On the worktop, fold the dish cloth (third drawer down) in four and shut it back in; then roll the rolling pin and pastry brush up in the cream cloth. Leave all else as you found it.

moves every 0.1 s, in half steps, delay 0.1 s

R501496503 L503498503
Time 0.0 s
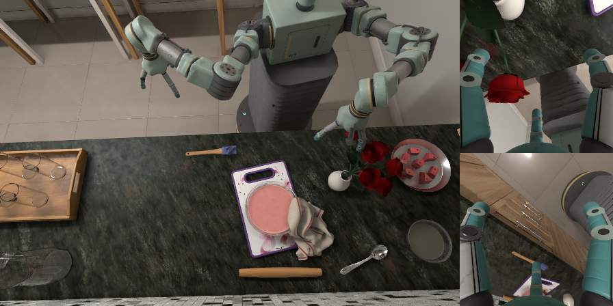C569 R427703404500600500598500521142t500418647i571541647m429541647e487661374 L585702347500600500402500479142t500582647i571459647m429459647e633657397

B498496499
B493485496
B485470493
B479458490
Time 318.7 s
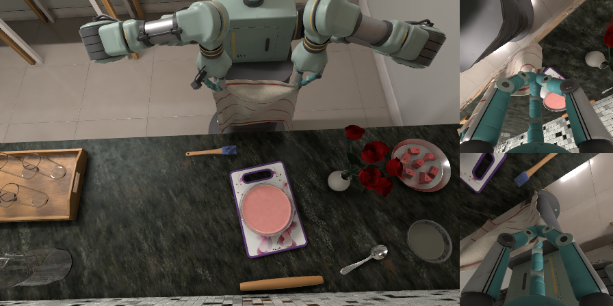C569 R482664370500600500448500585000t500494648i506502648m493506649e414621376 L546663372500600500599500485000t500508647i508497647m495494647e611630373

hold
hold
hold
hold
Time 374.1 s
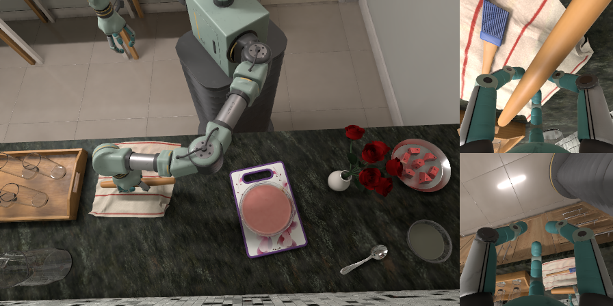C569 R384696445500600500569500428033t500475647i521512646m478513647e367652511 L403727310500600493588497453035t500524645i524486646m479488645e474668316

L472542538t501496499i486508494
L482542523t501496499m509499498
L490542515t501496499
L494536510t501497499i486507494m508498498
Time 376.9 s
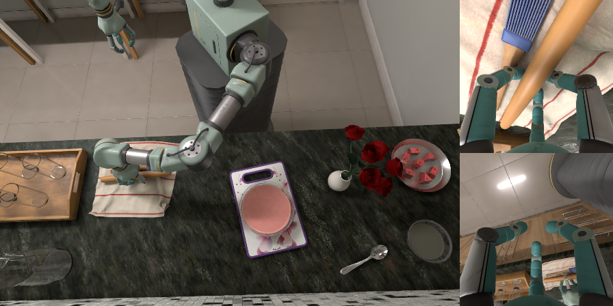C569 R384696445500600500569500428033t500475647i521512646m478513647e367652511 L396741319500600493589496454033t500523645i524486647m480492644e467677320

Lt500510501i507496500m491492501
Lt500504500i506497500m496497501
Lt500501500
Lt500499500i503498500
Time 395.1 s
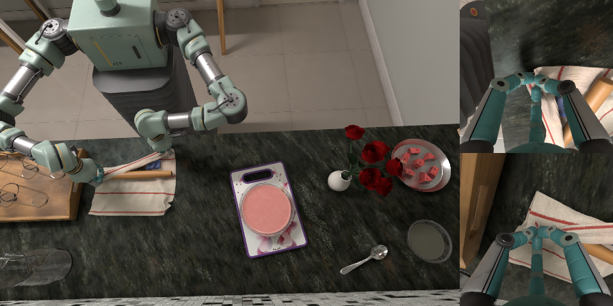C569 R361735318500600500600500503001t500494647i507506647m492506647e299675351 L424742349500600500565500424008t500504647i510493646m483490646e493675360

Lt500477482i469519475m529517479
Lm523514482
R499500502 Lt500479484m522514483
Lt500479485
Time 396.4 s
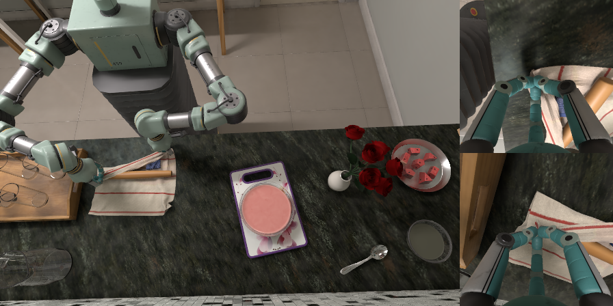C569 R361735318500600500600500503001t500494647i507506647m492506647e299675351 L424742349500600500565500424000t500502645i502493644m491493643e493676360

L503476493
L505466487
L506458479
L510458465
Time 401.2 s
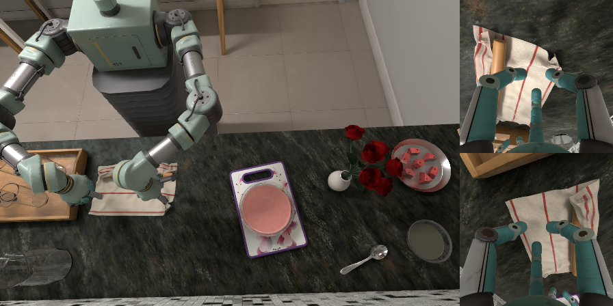C569 R365722299500600500569500572034t500475646i522513646m479513646e312662346 L425723300500600501572500431034t500525647i522488646m478488647e473661352

hold
hold
R496504499 L500504496
R492514493 L500514489
R485532479 L501530477
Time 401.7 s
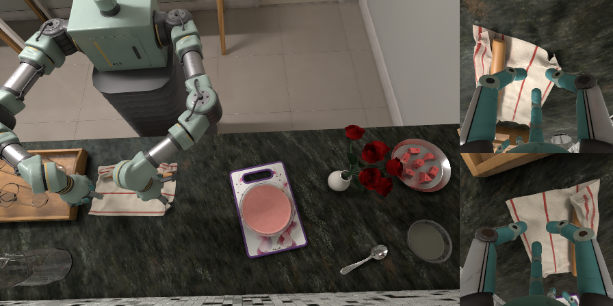C569 R365722298500600500569500573034t500475646i522513646m479513646e312662346 L425723300500600500573500431034t500525647i522488646m478488647e473661352

R478550468 L501546466
R474566462 L500562457
R472576463 L500574457
R478570470 L500570468
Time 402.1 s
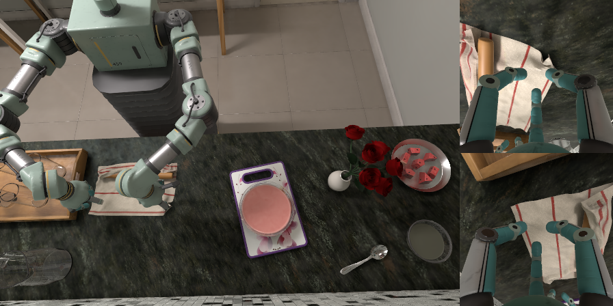C569 R362729294500600500569500572034t500475646i522513646m479513646e313666345 L425729295500600501573500431034t500525647i522488646m478488647e469665350

R486560481 L499560480
R494542493 L499542491
R498526499 L501526498
R499514502
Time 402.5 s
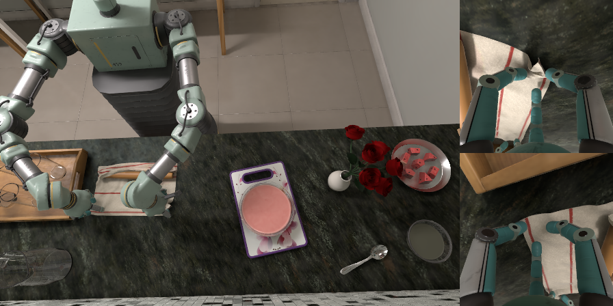C569 R359740290500600500569500573034t500475646i522513646m479513646e315673345 L424740290500600501573500431034t500525647i522488646m478488647e463673349

hold
L501500503
hold
hold
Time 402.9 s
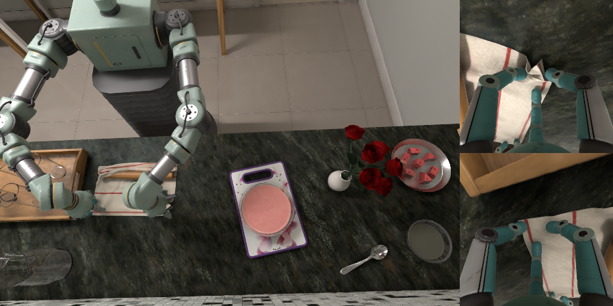C569 R359742290500600500569500573034t500475646i522513646m479513646e315674345 L425741290500600500573500431034t500525647i522488646m478488647e463673349

hold
hold
hold
R500496504
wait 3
L500498504
R501498503 L500500504
R501502503 L500502504
R501504503
R502504505 L500504504
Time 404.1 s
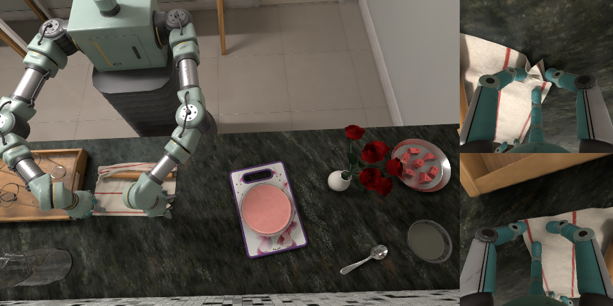C569 R359742290500600500569500573034t500475646i522513646m479513646e315674345 L425742290500600500573500431034t500525647i522488646m479488647e463674349

R500506504
Rt500504500i497498500m503498500 Lt500495500i496502500m505502500
R501504503 L503502503
Rt500504500m503498500 Lt500495500i496502500m504502500
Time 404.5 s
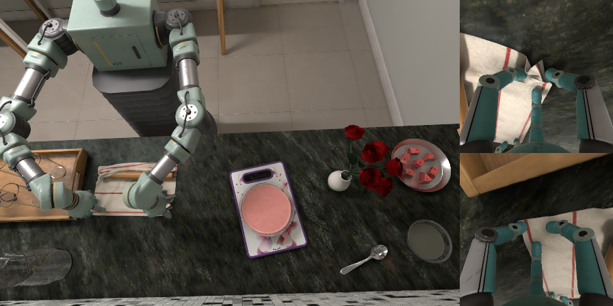C569 R359742290500600500569500573033t500476646i521513646m479512646e315674345 L424742290500600500573500431032t500524647i521488646m479489646e463674349

Rt500504500i497498500m503498500 Lt500495500i496502500m504502500
Rt500504500i497498500m504498500 Lt500495500i496502500m504503500
Rt500504500i497498500m504497500 Lt500495500i496502500m504503500
Rt500504500i497498500 Lt500495500i496503500m502502500
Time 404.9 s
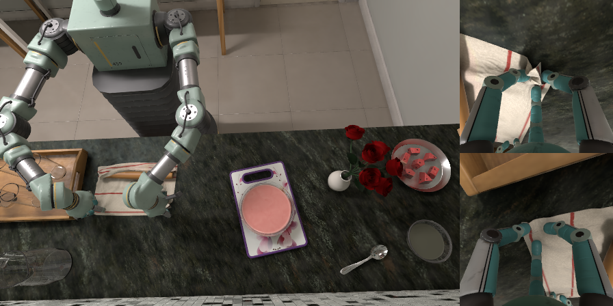C569 R359742290500600500569500573025t500481646i518510646m481511646e315674345 L424742290500600500573500431021t500517647i516490647m483490647e463674349

Rt500504500i497498500m504497500 Lt500495500i496503500m500500499
Rt500504501i497498501m500499500 Lt500495500i496503500
Rt500504501i496498501m499500500 Lt500495500i495503500
Rt500504500i496498500m499500500 Lt500495500i496502500
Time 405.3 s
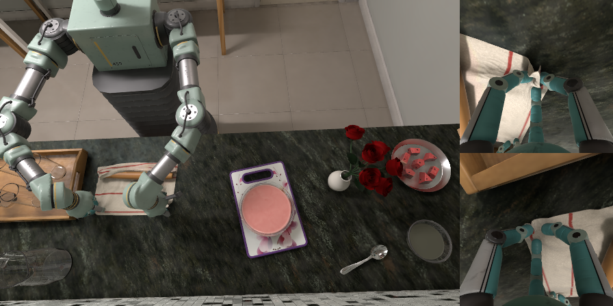C569 R360742290500600500569500573018t500486646i515509647m483510647e315674345 L425742290500600500573500431014t500511647i512493647m483490646e463674349

R499504504t500505500i495497500 Lt500495500i496503500m499500500
Rt500505500i495497500 Lt500494500i495503500
Rt500505500i496497500 Lt500493499i500501499
Rt500505500i496497500 Lt500493496i493505496m505503498
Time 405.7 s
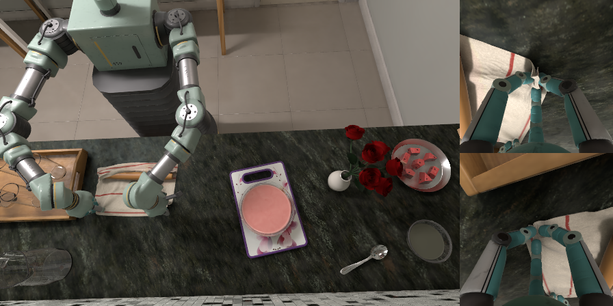C569 R359742290500600500569500572010t500492647i510506647m482510647e315674345 L425742290500600500573500431010t500507648i510494648m483490646e463674349

Rt500506500i499499500 L499504504t500483490i481513487m518510491
Rt500506497i493495496m506496497 Lt500476483i471519477m527516482
R500504504t500515491i481487487m519489490 Lt500473481i468521473m527515480
R500504504t500523484i471480476m529483481 Lm524514482
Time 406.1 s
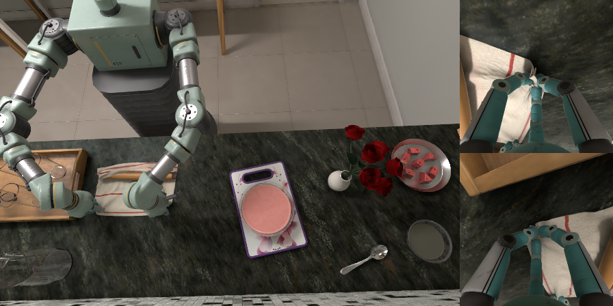C569 R359742290500600500569500572008t500495648i509508648m483510646e315674345 L425742290500600500573500431003t500504647i508492647m489494644e463674349

Rt500525481i468479472m527485480
Rt500525482m521488483 Lt500475482m524514482
Rm520488484
hold
hold
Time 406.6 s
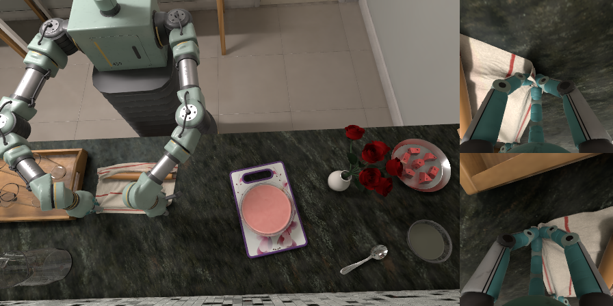C569 R359742290500600500569500573000t500497646i508508647m493504642e315674345 L424742290500600500573500431003t500504647i508492647m489494644e463674349

hold
R499498504 L503498503
R498494506 L504494506
R500486506 L506486507
R501478509i471480474 L507478509
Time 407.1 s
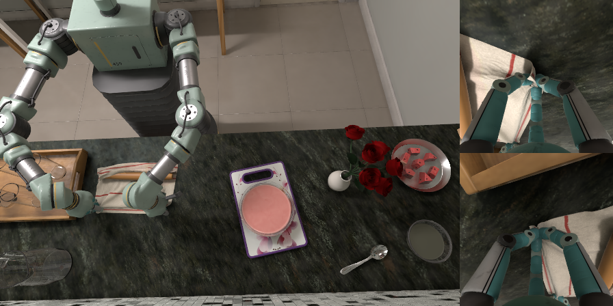C569 R360742290500600500569500573000t500498646i505507646m493504642e315674345 L424742290500600501573500431003t500504647i508492647m489494644e463674349

R503466514 L507468514
R503456520i472480474 L508458518
R502446527 L507448524
R501440530 L505442530
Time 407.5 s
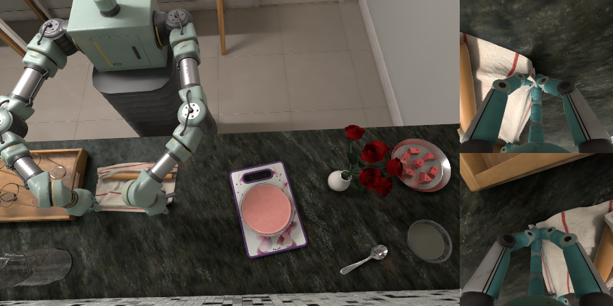C569 R360738291500600500569500573000t500498646i505507646m493504642e314671345 L425738291500600500573500431003t500504647i508492647m489494644e465671349

R500434539 L505436536
R500430548 L503434546
R500430560 L505432558
R500432571 L505434569
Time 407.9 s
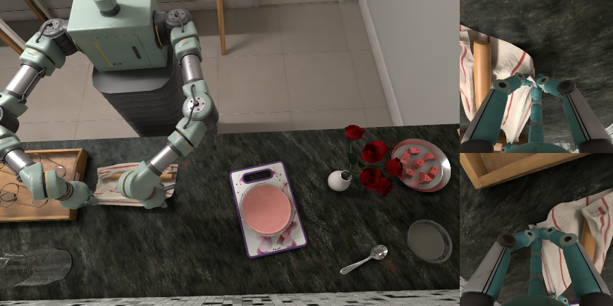C569 R361729296500600500569500573000t500498646i505507646m493504642e310666346 L425729296500600500573500431003t500504647i508492647m489494644e471665351

R502438582 L505440579
R500446592 L504450588500500500500
R500460599 L504464594
R500476603 L505478597
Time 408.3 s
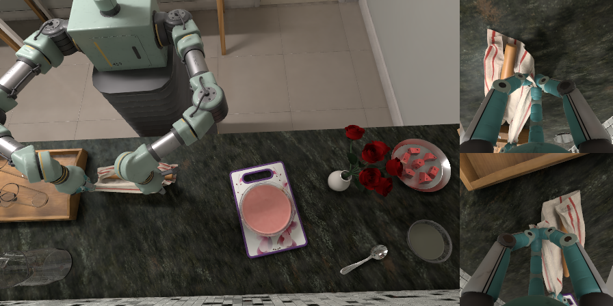C569 R361720307500600500569500573000t500498646i505507646m493504642e304660349 L426720307500600500572500431003t500504647i508492647m489494644e479659354

R499494605 L504494598
R501510606 L505508601
R501524601 L504522598
R501534595 L504532592
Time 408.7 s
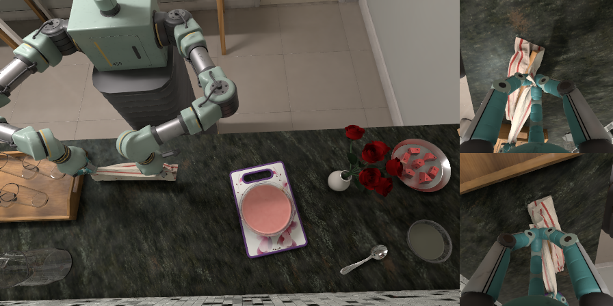C569 R361717323500600499569500573000t500498646i505507646m493504642e297659352 L426719321500600500573500431003t500504647i508492647m489494644e487658357

R500546586 L503542579
R498554575 L503552568
R500560560 L503558557
R500564549 L502560548
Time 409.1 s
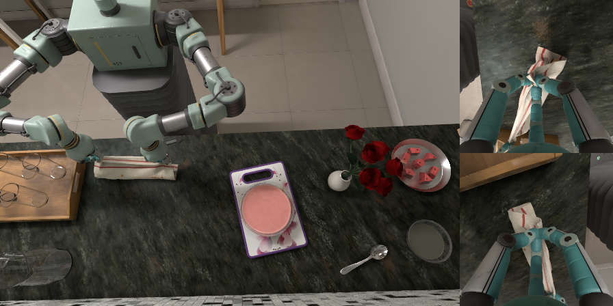C569 R361724336500600500569500573000t500498646i505507646m493504642e293664354 L426725334500600500573500431003t500504647i508492647m489494644e492663360

R499562536 L502558539
R498558527 L503556531
R498552521 L503548525
R499544514 L503542520
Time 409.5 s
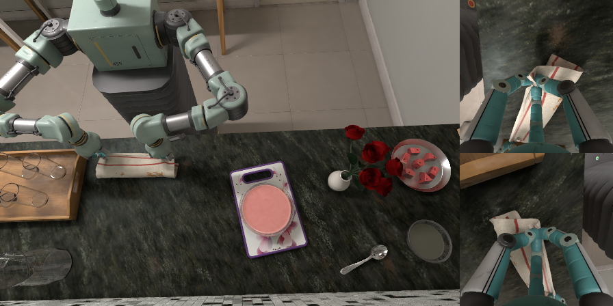C569 R361734342500600500569500573000t500498646i505507646m493504642e292671354 L426734340500600500573500431003t500504647i508492647m489494644e494669360

R497532512 L501530513
R499522508 L502522512
R498512506 L502512507
hold
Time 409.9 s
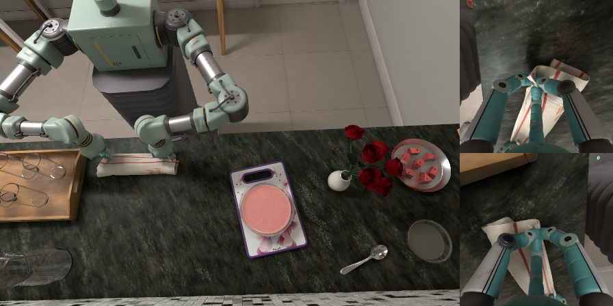C569 R362740344500600500569500573000t500498646i505507646m492504642e292675354 L426740342500600500573500431003t500504647i508492647m489494644e494673360

hold
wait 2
Rt500519486i475482477m519489486 Lt500478485i472520477m521512485
Rt500505494i489490489m508496495 Lt500493493i486512489m511506494
Rt500487500i507500498m494503502 Lt500511499i504502498m498498501
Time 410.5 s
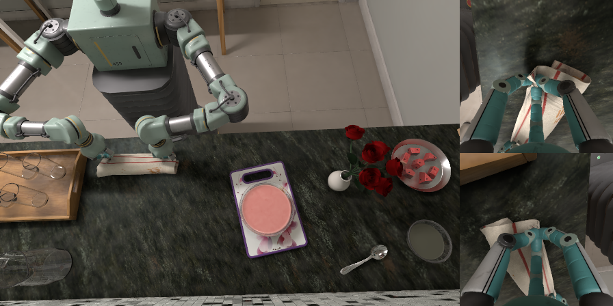C569 R362740344500600500569500573000t500498645i505507646m492504642e292676354 L426740342500600500573500431003t500504647i508492647m489494644e494674360

Rt500486501i514504501m489507504 Lt500516500i511497500m493495503
Rt500485502 Lt500516501i513495501m491493504
Lt500510501m492494503
Lt500503500i503498500m497498501
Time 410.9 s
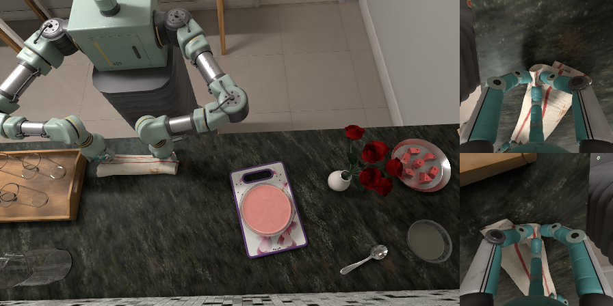C569 R361740344500600500569500573018t500484646i515508646m484509646e292676354 L427741342500600500573500431021t500519646i516491646m484491646e494674360

hold
R501494503 L499494502t500499500i499501500
R500490504 L500488504
R500476506 L500476506
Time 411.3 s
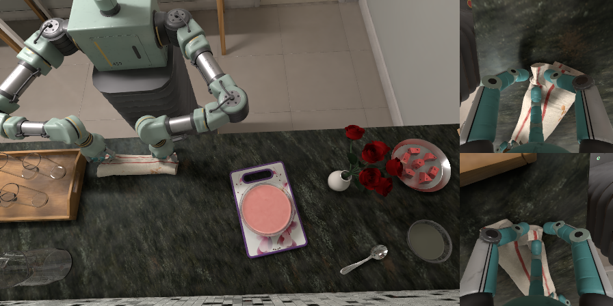C569 R361740344500600500569500572026t500479647i518510647m482511646e292676354 L427740342500600500573500431027t500522646i519489646m482489647e494674360

R501462509 L501462509
R499444514500502500500t500492500i507504500m493504500 L503444514500498500500t500509500i507495500m492496500
R494428521500508500500t500483500i515509500m486508500 L506428522500494500500t500517500i515491500m485492500
R487416532500516500500t500478500i520511500m481511500 L513416537500484500500t500522500i519489500m481489500
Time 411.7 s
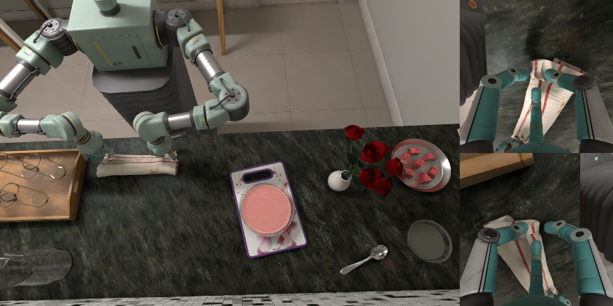C569 R361735345500600500569500572034t500475647i521512647m479513646e292673354 L427735344500600500573500432035t500526647i522487647m478487647e494671361

R478406545500526500500i515509500 L522406552500474500500
R469400557500536500500m491505500 L531402568500464500500
R460398568500544500500 L539398580498456499500
R457402571499548502500 L542402583500454500500
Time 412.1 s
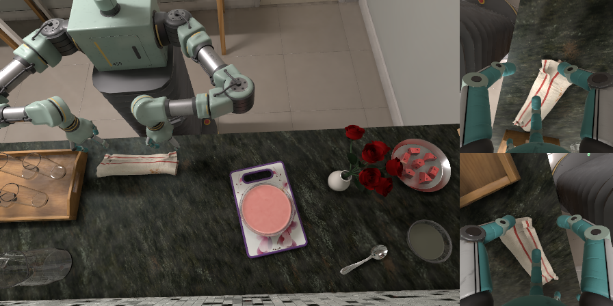C569 R357719353500600500581500559073t500455647i538522647m462522647e287664358 L431719353500600500583500445073t500545647i538478647m462478647e500662365

R460410568499546502500 L542410579500454500500
R467426556499538502500 L534426565500462500500
R475444542502528501500 L526446549500472500500
R483464526502518501500 L517464533500482500500
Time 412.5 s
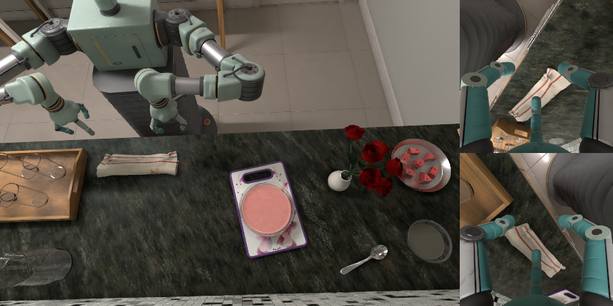C569 R352707361500600499591501542073t500455647i539522647m462522647e283659361 L436707363500600499593500463074t500545647i539478647m461478647e505657369

hold
hold
R500496504
hold
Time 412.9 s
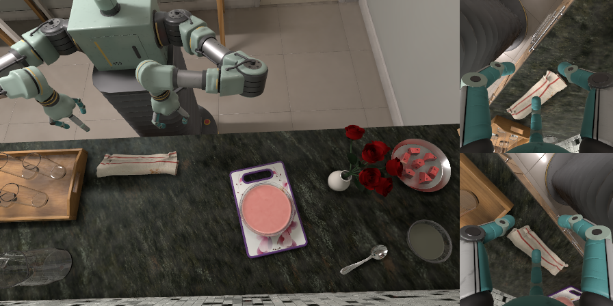C569 R350704363499600500593501536073t500455647i539522647m462522647e281657363 L438704366500600499595500468074t500545647i539478647m461478647e507655372

hold
hold
hold
hold
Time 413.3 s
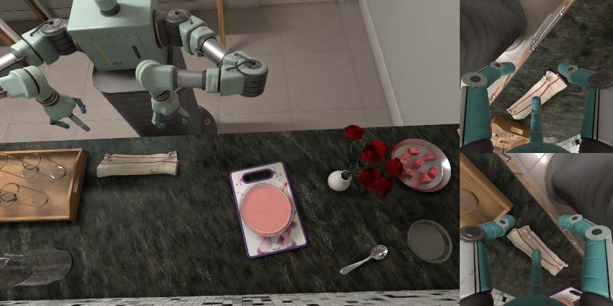C569 R350704363499600500593501536073t500455647i539522647m462522647e282657363 L438704366500600499595500468074t500545647i539478647m461478647e507655372

hold
hold
hold
hold
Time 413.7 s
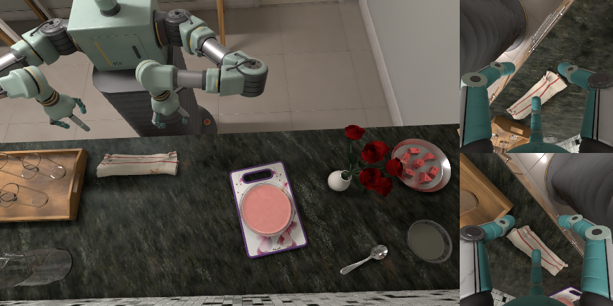C569 R350704363499600500593501536073t500455647i539522647m462522647e282657363 L438704366500600499595500468074t500545647i539478647m461478647e507655372

done
